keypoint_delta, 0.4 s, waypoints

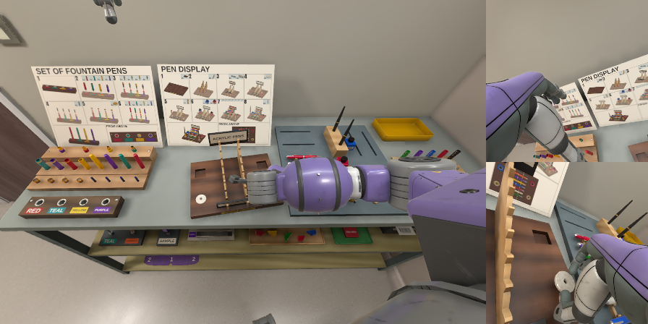R 94 553 353, 5 99 9, 51 -11 85, 16, tips 17 24 106, 17 67 107, 6 44 66, -10 42 58. L -225 84 420, 0 100 0, 36 0 -93, 96, tips 15 12 123, 21 -106 124, 4 -106 125, -13 -107 122. Base. Head -21 50. Camera 589, 0 77 64, 100 0 0

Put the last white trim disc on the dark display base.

R501505501502499503498500495t500501500i500497499m500500501r500500502 L500500500500500500500501500 B500500500 E500500
